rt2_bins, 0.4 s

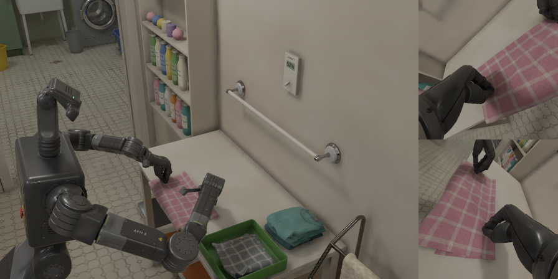R 551 -34 755, 1 5 -100, 27 96 5, 0, tips 15 45 123, 22 50 126, 7 46 125, -12 47 122, -28 49 109. L 480 211 755, 6 0 -100, -100 1 -6, 0, tips 13 -47 123, 21 -51 126, 4 -50 125, -12 -47 122, -28 -49 109. Base. Camera 1 -1249 1841, 37 78 -50, 90 -44 -2

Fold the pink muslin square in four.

0 131 128 133 128 128 128 255 128 128 128 128 128 128 128 128 128 128 128 128 128 128 128 129 128 133 128 128 128 255 128 128 128 128 128 128 128 128 128 128 128 128 128 128 128 128 128 128
